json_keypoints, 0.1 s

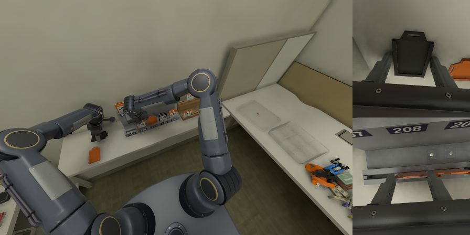R 536 10 105, 36 0 -93, 2 -100 1, 53. L 597 282 15, 2 31 -95, -100 9 0, 65. Base. Camera 44 -29 685, 58 -24 -78, -39 -92 0
{"right": {"points": [492.9, 10.0, 216.7, 535.4, 46.5, 104.5, 536.6, -26.6, 105.0]}, "left": {"points": [594.6, 244.9, 128.9, 555.4, 286.0, 15.1, 639.6, 278.5, 14.8]}, "base": [0.0, 0.0, 0.000]}

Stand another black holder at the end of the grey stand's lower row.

{"right": {"points": [493.5, 9.8, 216.0, 535.9, 53.7, 103.6, 537.3, -34.4, 104.3]}, "left": {"points": [594.5, 244.9, 129.1, 560.3, 284.8, 14.8, 635.6, 278.8, 15.1]}}
